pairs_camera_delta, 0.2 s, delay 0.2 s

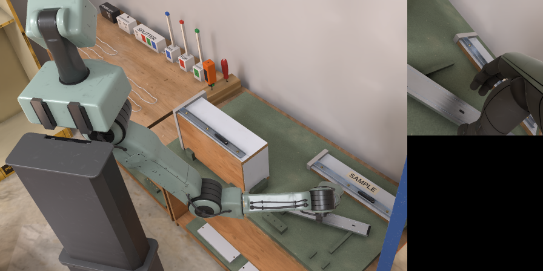R 413 254 1647, 14 67 73, 43 -70 57, 66, tips 19 13 149, 31 99 150, 8 99 150, -14 49 79. Base. Camera 2252, -13 -69 -71

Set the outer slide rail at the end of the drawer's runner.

position x=+1 y=+17 z=+17 rotation rx=+0.0 ry=+0.1 rz=+0.2 grip=-1 thumb thumb_x=+0 thumb_y=+1 thumb_z=+0 index index_x=+0 index_y=+1 index_z=+0 middle middle_x=+0 middle_y=+0 middle_z=+0 ring ring_x=+0 ring_y=+0 ring_z=+0
